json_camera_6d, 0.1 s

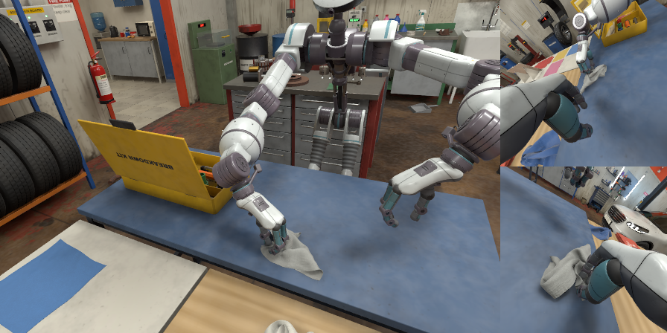R 65 229 874, 12 88 47, 66 28 -70, 13, tips 21 40 153, 30 76 154, 6 71 154. L 389 124 743, 6 86 51, 100 -9 3, 40, tips 21 -28 153, 30 -88 155, 6 -88 154. Base. Camera 668, -7 -86 -51
{"right": {"position": [0.065, 0.229, 0.874], "rotation": [0.740, -0.393, 0.545, 0.661, 0.279, -0.697], "gripper": 0.013, "thumb": [0.021, 0.040, 0.153], "index": [0.030, 0.076, 0.154], "middle": [0.006, 0.071, 0.154]}, "left": {"position": [0.389, 0.124, 0.743], "rotation": [-0.070, -0.506, 0.860, 0.995, -0.091, 0.027], "gripper": 0.040, "thumb": [0.021, -0.028, 0.153], "index": [0.030, -0.088, 0.155], "middle": [0.006, -0.088, 0.154]}, "base": [0.000, 0.000, 0.000]}

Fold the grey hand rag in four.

{"right": {"position": [0.066, 0.233, 0.875], "rotation": [0.741, -0.394, 0.544, 0.660, 0.276, -0.698], "gripper": 0.005, "thumb": [0.021, 0.044, 0.153], "index": [0.030, 0.073, 0.154], "middle": [0.006, 0.066, 0.154]}, "left": {"position": [0.388, 0.125, 0.743], "rotation": [-0.070, -0.507, 0.859, 0.995, -0.091, 0.027], "gripper": 0.040, "thumb": [0.021, -0.029, 0.153], "index": [0.030, -0.088, 0.155], "middle": [0.006, -0.088, 0.154]}, "base": [0.000, 0.000, 0.000]}
